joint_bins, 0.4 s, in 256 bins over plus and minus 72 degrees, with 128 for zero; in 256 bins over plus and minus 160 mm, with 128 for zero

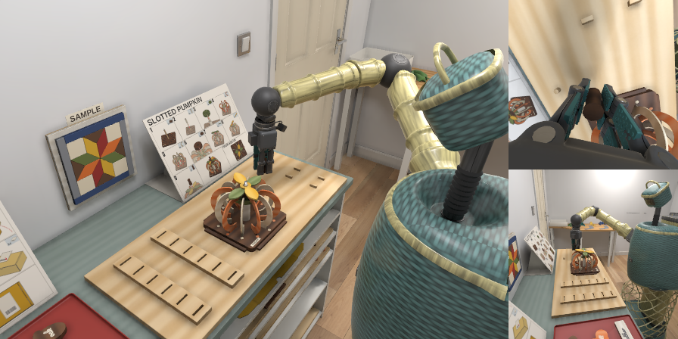R joints 124 49 69 119 -69 -85 10, 621 -175 122, 2 -1 -100, -82 58 -2, 23. Torso joints 462. Camera 38 721 803, 48 -69 -54, -82 -58 2

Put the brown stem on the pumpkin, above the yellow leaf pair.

128 118 144 123 138 119 67 0 128
